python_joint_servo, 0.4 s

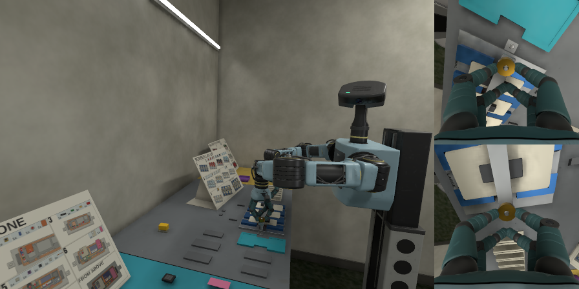R joints 67 61 -74 122 79 -92 68, 404 -219 60, 0 0 -100, 99 -16 0, 21, tips 18 -18 130, 19 19 131, -19 5 126, -19 -5 126. L joints 94 31 -103 107 90 -79 -82, 424 73 59, 0 0 -100, 92 39 0, 21, tips 20 18 130, 19 -20 131, -19 -5 127, -19 5 127. Torso joints 639. Base. Camera 336 1069 521, 28 -95 -15, -96 -28 2
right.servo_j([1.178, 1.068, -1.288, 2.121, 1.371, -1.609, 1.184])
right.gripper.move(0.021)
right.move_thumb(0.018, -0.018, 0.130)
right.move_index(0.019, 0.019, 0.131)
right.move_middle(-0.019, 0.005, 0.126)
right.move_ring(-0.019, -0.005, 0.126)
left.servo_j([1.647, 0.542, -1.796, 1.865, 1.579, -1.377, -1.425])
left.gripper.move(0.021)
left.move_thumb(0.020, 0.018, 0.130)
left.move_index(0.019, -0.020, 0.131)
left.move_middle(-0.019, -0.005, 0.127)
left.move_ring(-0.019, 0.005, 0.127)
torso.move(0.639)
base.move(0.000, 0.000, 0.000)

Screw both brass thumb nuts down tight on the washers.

right.servo_j([1.173, 1.073, -1.298, 2.128, 1.364, -1.599, 1.318])
right.gripper.move(0.006)
right.move_thumb(0.019, 0.014, 0.113)
right.move_index(0.017, -0.027, 0.096)
right.move_middle(-0.019, -0.026, 0.101)
right.move_ring(-0.019, 0.026, 0.101)
left.servo_j([1.642, 0.540, -1.801, 1.864, 1.574, -1.373, -1.440])
left.gripper.move(0.006)
left.move_thumb(0.019, -0.014, 0.112)
left.move_index(0.021, 0.026, 0.097)
left.move_middle(-0.019, 0.028, 0.100)
left.move_ring(-0.019, -0.028, 0.099)
torso.move(0.643)
base.move(0.000, 0.000, -0.001)
